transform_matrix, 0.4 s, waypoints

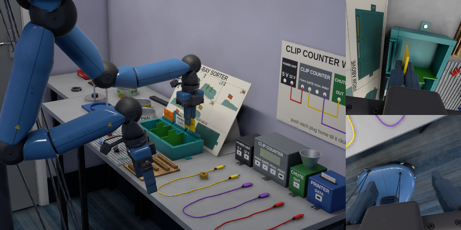R 303 -236 139, 21 0 -98, 0 -100 0, 94. L 617 203 119, -1 0 -100, -98 -19 1, 6. Base. Camera -109 -1547 851, 33 88 -35, 94 -35 0
right matrix: 0.978 0.001 0.207 0.303 0.002 -1.000 -0.001 -0.236 0.207 0.001 -0.978 0.139; gripper: 0.094
left matrix: 0.194 -0.981 -0.011 0.617 -0.981 -0.194 -0.003 0.203 0.001 0.011 -1.000 0.119; gripper: 0.006
base: 0.000 0.000 0.000

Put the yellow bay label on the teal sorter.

right matrix: 0.978 0.001 0.206 0.303 0.002 -1.000 -0.001 -0.236 0.206 0.001 -0.978 0.139
left matrix: 0.194 -0.981 0.000 0.639 -0.981 -0.194 0.000 0.215 0.000 0.000 -1.000 0.103; gripper: 0.000
